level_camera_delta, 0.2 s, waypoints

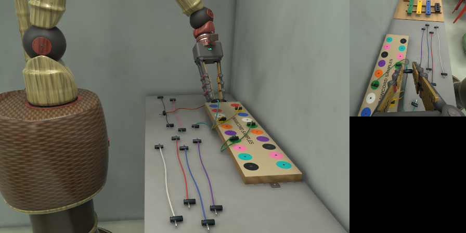R 134 303 944, 15 82 -55, -97 0 -26, 28. Base. Camera 475, 0 37 93, 100 0 0

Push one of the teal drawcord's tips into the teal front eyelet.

R516512433488500497499 B500500500
